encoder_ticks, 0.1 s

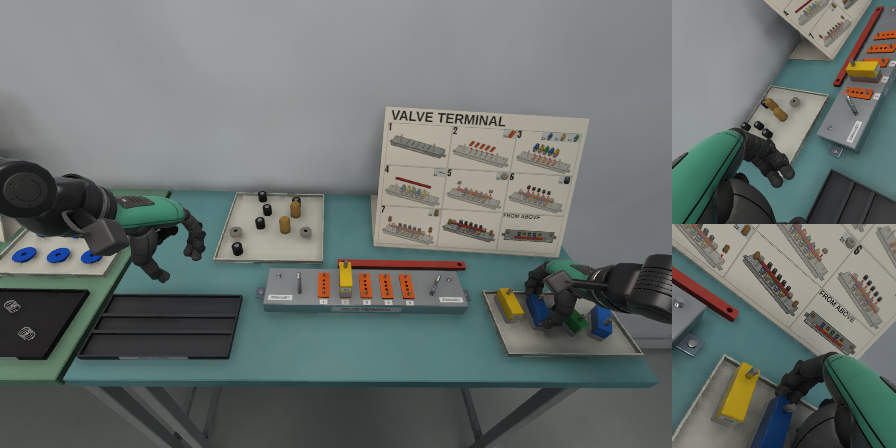R joints 45 72 -49 133 40 -76 64, 445 -239 43, -1 -2 -100, 99 -10 -1, 51, tips 15 14 124, 24 79 125, 7 79 125, -10 40 62, -21 40 56. L joints 132 99 -114 116 98 -66 -13, 431 376 161, -1 0 -100, -86 51 1, 36, tips 15 -22 124, 24 -72 125, 7 -72 125, -10 -40 66, -21 -39 59. Torso joints 243. Base. Camera 121 160 535, 73 -3 -68, -1 -100 4
2559,2866,1488,3557,2503,1184,2774,51,15,14,124,24,79,125,7,79,125,-10,40,62,-21,40,56,3554,3179,750,3372,3166,1294,1898,36,15,-22,124,24,-72,125,7,-72,125,-10,-40,66,-21,-39,59,243,0,0,2048

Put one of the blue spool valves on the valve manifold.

2598,2847,1512,3568,2544,1130,2761,36,17,36,121,23,69,124,6,68,123,-10,40,59,-21,40,54,3554,3179,749,3371,3166,1294,1897,36,15,-21,124,24,-73,125,6,-73,125,-10,-40,66,-21,-39,60,243,0,0,2048
